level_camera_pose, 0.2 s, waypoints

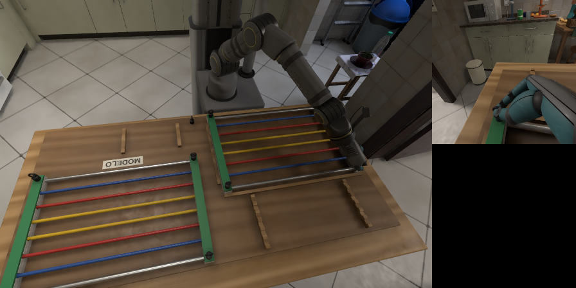R 494 551 339, 73 67 12, 4 14 -99, 0, tips 12 33 104, 14 41 105, 5 37 58. Base. Camera 612, 5 82 58, 100 -6 0
R624638335573567512504514401000t500500500i500500500m500500500 B500500500

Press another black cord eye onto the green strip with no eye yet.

R624637335573567512504513401000t500504499i501496499
